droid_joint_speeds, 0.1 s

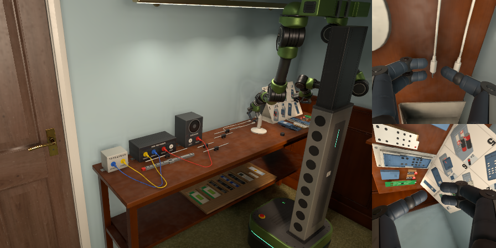R joints -19 -41 134 -39 -111 -1, 265 -312 204, 54 -43 -72, 81 51 30, 20, tips 0 -19 130, 12 18 131, -12 18 130. L joints -42 14 64 -34 -47 -126, 499 -85 25, 5 0 -100, 100 -8 5, 20, tips 0 19 129, 12 -18 130, -12 -18 130. Torso joints 789. Base. Camera -836 1641 820, 73 -58 -37, -61 -79 2

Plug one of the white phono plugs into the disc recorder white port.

[0.00, 0.00, 0.00, 0.00, 0.00, 0.00, 0.84, 0.000, 0.000, 0.000, 0.000, 0.000, 0.000, 0.000, 0.000, 0.000, 0.02, 0.05, -0.15, -0.05, 0.10, 0.06, 0.84, 0.000, 0.000, 0.000, 0.000, 0.000, 0.000, 0.000, 0.000, 0.000, -0.001, 0.000, 0.000, 0.00]
